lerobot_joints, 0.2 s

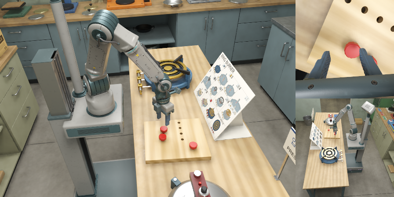R joints 67 24 48 135 -34 33 -23, 374 -142 92, 0 1 -100, 52 -86 -1, 54. Torso joints 556. Base. Camera 258 -1050 922, 4 80 -60, 100 -9 -5
{"j1.pos": 66.7, "j2.pos": 24.3, "j3.pos": 48.1, "j4.pos": 135.0, "j5.pos": -33.6, "j6.pos": 33.0, "j7.pos": -23.3, "grip.pos": 49, "t1.pos": 555.8, "forward.pos": 0.0, "left.pos": 0.0, "turn_left.pos": 0.0}

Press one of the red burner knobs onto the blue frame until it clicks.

{"j1.pos": 67.1, "j2.pos": 25.4, "j3.pos": 46.1, "j4.pos": 133.8, "j5.pos": -34.9, "j6.pos": 33.0, "j7.pos": -23.9, "grip.pos": 49, "t1.pos": 555.9, "forward.pos": 0.0, "left.pos": 0.0, "turn_left.pos": 0.0}
